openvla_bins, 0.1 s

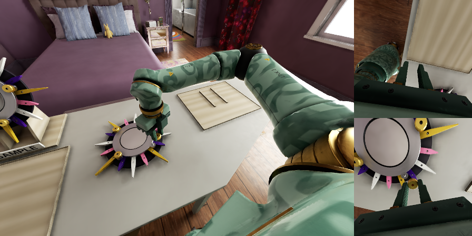R -73 63 476, 1 69 72, 58 -59 56, 24. L -382 235 197, 0 70 71, -37 -66 65, 24. Base. Head -37 46. Camera 468, 0 -69 -72

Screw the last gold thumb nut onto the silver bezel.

123 132 128 128 121 122 34 128 128 128 128 128 128 56 128 128 128 128 128
